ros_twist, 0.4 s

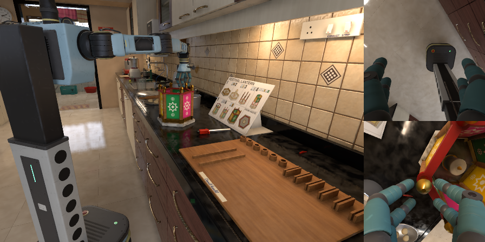R 603 -404 224, 0 0 -100, -94 35 0, 30, tips 19 -23 131, 19 23 131, -19 23 131, -19 -23 131. L 378 250 360, 0 0 -100, 0 -100 0, 112, tips 19 66 131, 19 -66 131, -19 -66 131, -19 66 131. Base. Camera -631 -812 415, 90 30 -32, 32 -95 1

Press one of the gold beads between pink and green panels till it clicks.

right_twist: {linear: {x: -0.017, y: 0.104, z: 0.091}, angular: {x: 0.00, y: 0.00, z: 0.00}}
right_gripper: {position: 0.019}
right_thumb: {thumb_x: 0.000, thumb_y: 0.020, thumb_z: 0.000}
right_index: {index_x: 0.000, index_y: -0.021, index_z: 0.000}
right_middle: {middle_x: 0.000, middle_y: -0.022, middle_z: 0.000}
right_ring: {ring_x: 0.000, ring_y: 0.023, ring_z: 0.000}
left_twist: {linear: {x: 0.000, y: 0.000, z: 0.000}, angular: {x: 0.00, y: 0.00, z: 0.00}}
left_gripper: {position: 0.112}
left_thumb: {thumb_x: 0.000, thumb_y: 0.000, thumb_z: 0.000}
left_index: {index_x: 0.000, index_y: 0.000, index_z: 0.000}
left_middle: {middle_x: 0.000, middle_y: 0.000, middle_z: 0.000}
left_ring: {ring_x: 0.000, ring_y: 0.000, ring_z: 0.000}
cmd_vel: {linear: {x: 0.000, y: 0.000}, angular: {z: 0.000}}
